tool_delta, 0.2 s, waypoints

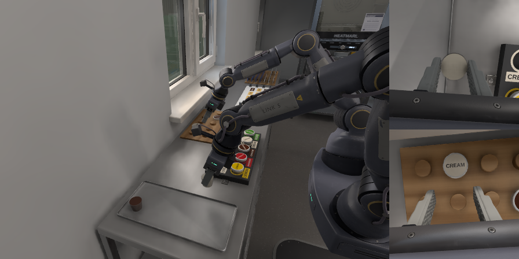R 45 478 969, -39 91 15, 36 0 93, 54. L 29 469 534, -32 94 12, 36 0 93, 37. Base. Camera 556, -1 49 87, 100 3 0

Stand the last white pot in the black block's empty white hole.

R533504515500501500500 L505548501500500500496 B500500500
